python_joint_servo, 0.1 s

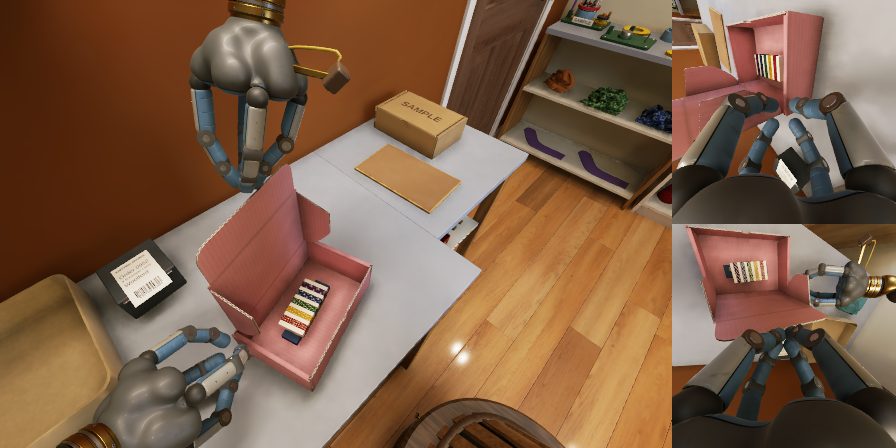R joints 25 91 -89 90 107 -73 3, 689 80 341, -11 40 -91, 52 80 30, 2, tips 0 -9 180, 12 1 181, -1 13 180, -16 0 180. L joints 82 61 -105 106 101 -54 -17, 608 243 118, 20 -74 -64, -80 26 -54, 29, tips 0 24 179, 24 0 179, 0 -24 179, -24 0 179. Torso joints 402. Base. Camera 379 229 623, 44 -46 -77, -73 -68 -1
right.servo_j([0.437, 1.590, -1.545, 1.572, 1.876, -1.267, 0.046])
right.gripper.move(0.002)
right.move_thumb(0.000, -0.009, 0.180)
right.move_index(0.012, 0.001, 0.181)
right.move_middle(-0.001, 0.013, 0.180)
right.move_ring(-0.016, 0.000, 0.180)
left.servo_j([1.434, 1.072, -1.826, 1.856, 1.762, -0.947, -0.292])
left.gripper.move(0.029)
left.move_thumb(0.000, 0.024, 0.179)
left.move_index(0.024, 0.000, 0.179)
left.move_middle(0.000, -0.024, 0.179)
left.move_ring(-0.024, 0.000, 0.179)
torso.move(0.402)
base.move(0.000, 0.000, 0.000)

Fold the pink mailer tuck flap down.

right.servo_j([0.436, 1.588, -1.546, 1.570, 1.873, -1.265, 0.045])
right.gripper.move(0.000)
right.move_thumb(0.000, -0.005, 0.179)
right.move_index(0.006, 0.000, 0.179)
right.move_middle(0.000, 0.006, 0.179)
right.move_ring(-0.010, 0.000, 0.179)
left.servo_j([1.427, 1.066, -1.829, 1.851, 1.755, -0.942, -0.290])
left.gripper.move(0.020)
left.move_thumb(0.000, 0.019, 0.179)
left.move_index(0.019, 0.000, 0.179)
left.move_middle(0.000, -0.019, 0.179)
left.move_ring(-0.019, 0.000, 0.179)
